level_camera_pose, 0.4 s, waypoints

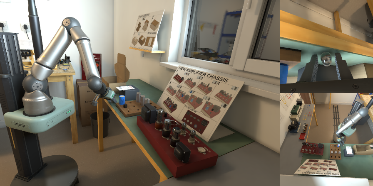R -158 394 945, 31 70 65, -90 0 43, 33. Base. Camera 411, 2 33 94, 100 -6 0
R461598486531570565410500543033 B500500500

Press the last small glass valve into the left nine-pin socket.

R460598486530570565410500543026
